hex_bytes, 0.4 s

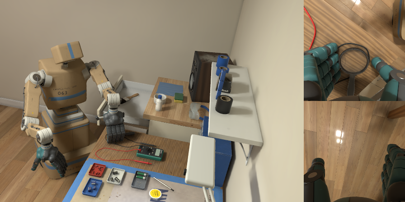R -525 1367 1350, 0 100 0, 100 0 2, 156, tips 0 -96 181, 43 93 184, 14 93 184, -14 93 184, -43 93 184. L -148 1196 1527, 0 100 -1, -40 1 91, 87, tips 0 60 180, 43 -53 184, 14 -53 184, -14 -53 184, -43 -53 184. Camera 1973, 5 52 86, 100 -9 0

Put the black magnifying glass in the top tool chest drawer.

8008008008008008000008008008008008008008008008008008008008008008007FE7F78037EE7FE8019748007CF7FA8007EC7F88007EC7F88008BE7F88007EC7F8
